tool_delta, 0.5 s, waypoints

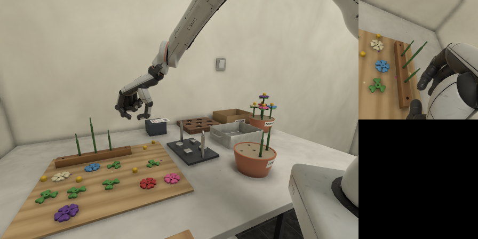R -185 181 645, -7 100 0, -99 -7 14, 10, tips 25 44 155, 25 89 157, 9 62 105, -14 57 94, -30 55 85. Base. Camera 365, 0 27 96, 100 1 0

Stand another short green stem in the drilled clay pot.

R484627530499499500501t500501500i500500500m500500500r500500500l500500500 B500500500
